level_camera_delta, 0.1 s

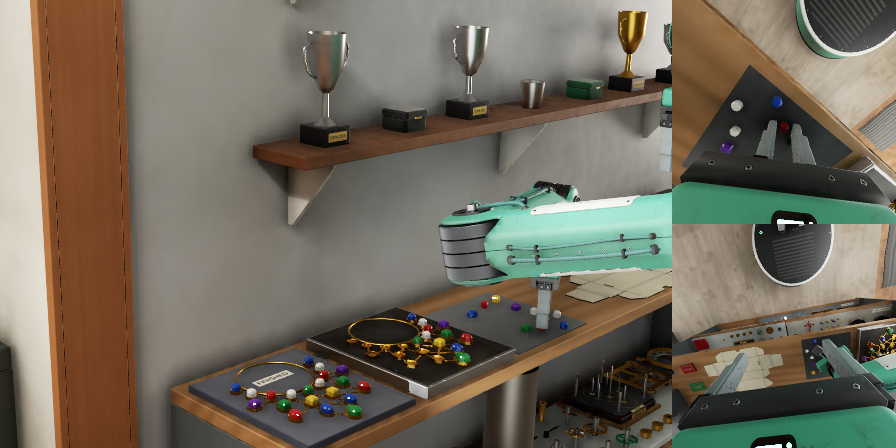R 588 359 1702, 0 100 0, -71 0 -71, 110. L 377 651 1714, -1 100 0, -26 0 -97, 22. Camera 671, 1 27 96, 100 -2 0

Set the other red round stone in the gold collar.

R500500500500500500500 L500502500500500500500
